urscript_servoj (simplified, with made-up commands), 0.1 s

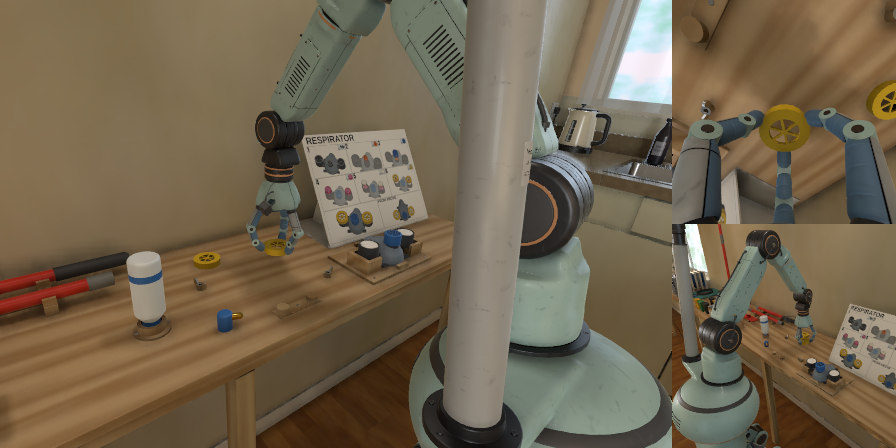R joints -9 27 109 -2 35 -1, 442 73 63, -1 0 -100, 98 20 0, 51, tips 0 -34 146, 30 17 146, -28 16 146. Torso joints 254. Base. Camera -208 497 438, 68 -62 -38, -65 -76 8
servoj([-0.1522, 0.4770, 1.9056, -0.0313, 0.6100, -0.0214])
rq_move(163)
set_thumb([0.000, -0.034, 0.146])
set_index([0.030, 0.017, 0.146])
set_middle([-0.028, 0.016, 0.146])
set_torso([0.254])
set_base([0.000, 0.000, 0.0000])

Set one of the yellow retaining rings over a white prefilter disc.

servoj([-0.0717, 0.3890, 1.9627, -0.0101, 0.6412, -0.1222])
rq_move(190)
set_thumb([0.000, -0.017, 0.140])
set_index([0.009, 0.004, 0.138])
set_middle([-0.009, 0.005, 0.138])
